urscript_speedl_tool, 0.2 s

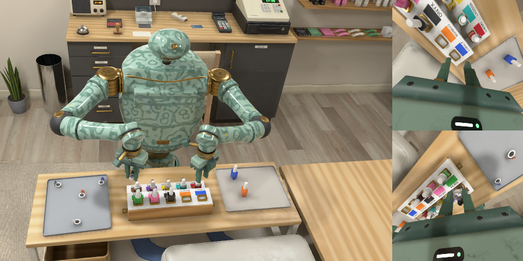R -142 1096 1062, 0 100 -1, -96 0 28, 22. L 128 1101 1085, 0 100 -1, 69 1 72, 32. Base. Camera 1268, 6 62 78, 100 -9 0

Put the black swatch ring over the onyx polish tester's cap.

speedl(in_tool([-0.030, -0.225, -0.076, 0.00, -0.01, -0.34]), a=5) # right
rq_move(255) # right
speedl(in_tool([-0.077, 0.149, 0.024, -0.02, 0.01, -0.72]), a=5) # left
rq_move(181) # left
set_base([0.000, 0.000, 0.00])
